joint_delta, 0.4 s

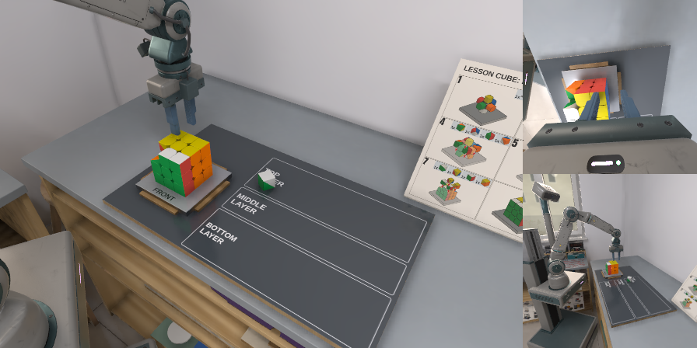R joints -47 19 -12 101 5 59 -89, 444 290 908, 1 1 -100, 85 52 1, 38. Torso joints 377. Camera 325 -404 1351, 31 70 -65, 92 -40 1

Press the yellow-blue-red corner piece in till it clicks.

R514497490482501522519501 T499
